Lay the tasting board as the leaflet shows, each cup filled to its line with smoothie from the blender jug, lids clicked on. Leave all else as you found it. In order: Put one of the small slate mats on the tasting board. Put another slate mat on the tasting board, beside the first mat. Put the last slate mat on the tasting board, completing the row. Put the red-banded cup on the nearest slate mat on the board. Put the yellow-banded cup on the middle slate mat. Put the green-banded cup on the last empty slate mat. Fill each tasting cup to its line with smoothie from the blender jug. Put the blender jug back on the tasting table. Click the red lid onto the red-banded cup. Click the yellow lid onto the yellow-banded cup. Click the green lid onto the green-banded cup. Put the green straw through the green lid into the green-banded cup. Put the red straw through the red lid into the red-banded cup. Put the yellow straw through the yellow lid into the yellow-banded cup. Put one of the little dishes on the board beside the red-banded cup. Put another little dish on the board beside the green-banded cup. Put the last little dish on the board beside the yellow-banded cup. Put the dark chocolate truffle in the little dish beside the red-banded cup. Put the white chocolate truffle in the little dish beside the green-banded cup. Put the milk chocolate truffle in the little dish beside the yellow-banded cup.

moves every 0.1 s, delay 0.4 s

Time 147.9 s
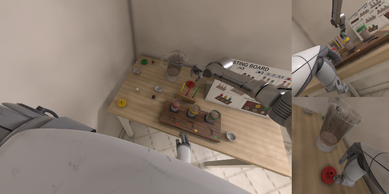C558 R589660392500600500461500592022t514524634i517578635m507547580r489543571e619580289 L553674281506582557491557419069t512492634i526407635m507407636r489457571e463642254 E521558

R499508499
R498502499
hold
hold
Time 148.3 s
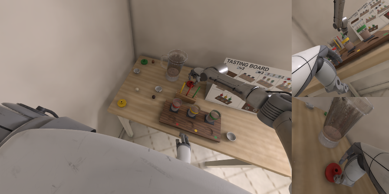C558 R589670392500600500460500592022t514524634i517578635m507547580r489543571e614586290 L553674281506582557491557419069t512492634i526407635m507407636r489457571e463642254 E521558

Rt500501500i500499500
Rt501505500i500496500
Rt501508500i499493500
Rt502510500i500490500
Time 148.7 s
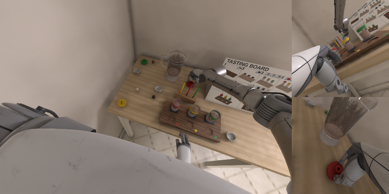C558 R589673392500600500460500592022t514524634i517578635m507547580r489543571e612587290 L553674281506582557491557419069t512492634i526407635m507407636r489457571e463642254 E521558

Rt502510500i501489500
Rt499500500i501498500
Rt500505498i501494498m500500499r500500499
Rt501513495i502487495m500500496r500500497
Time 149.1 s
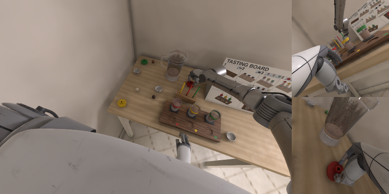C558 R589673392500600500460500592015t515529634i516574635m507547580r489543571e612587290 L553674281506582557491557419069t512492634i526407635m507407636r489457571e463642254 E521558

R499497499t501519494i502483494r500500497
R499487499t501517494m500500496r500500497
R499474499t502518494i503483494m500500497r500500497
R499460499500501500500t502518494m500500497r500500497e517478498
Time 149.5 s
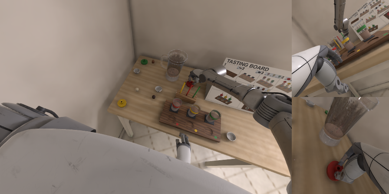C558 R589673392500600500460500592008t516533634i517568635m507547580r489543571e612587290 L553674281506582557491557419069t512492634i526407635m507407636r489457571e463642254 E521558

R498451498t502517494m500500497r500500497
R497446497t501517494m500500497r500501497
R495445494t501517494m500500497r500501497
R491446489499501500500t502517495m500500497r500501497
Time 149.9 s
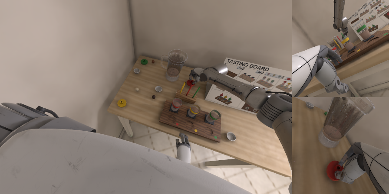C558 R589668392500600500460500592005t516535633i517567635m507547575r489544567e615585289 L553674281506582557491557419069t512492634i526407635m507407636r489457571e463642254 E521558

R486450482t502517495m500501497r500501498
R480456474t502517494r500501499e519479487
R475465466499501501500t502517494m500501499r500502499e518484485
R470476460t502517494
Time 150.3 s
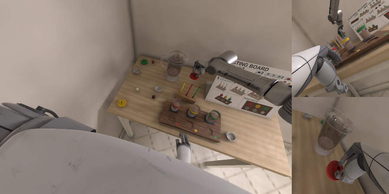C558 R588646392500600501461499592005t516535633i518567635m507547571r489544563e624574287 L553675281506582557491557419069t512492634i526407635m507407636r489457571e463642254 E521558

R468484457t502517494
R466490455499500500500t502517494
R466493455499501500500t502517494
R466497455t502517494
